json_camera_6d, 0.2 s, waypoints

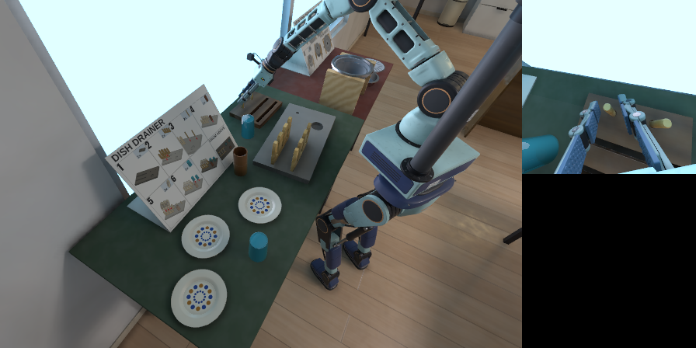R -83 -348 1222, -61 48 63, 5 -77 64, 36. Base. Camera 796, 4 -64 -77
{"arm": {"position": [-0.083, -0.348, 1.222], "rotation": [-0.792, -0.420, -0.443, 0.050, -0.768, 0.639], "gripper": 0.036}, "base": [0.000, 0.000, 0.000]}

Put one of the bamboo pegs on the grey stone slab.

{"arm": {"position": [-0.083, -0.348, 1.222], "rotation": [-0.793, -0.419, -0.442, 0.050, -0.768, 0.639], "gripper": 0.000}, "base": [0.000, 0.000, 0.000]}
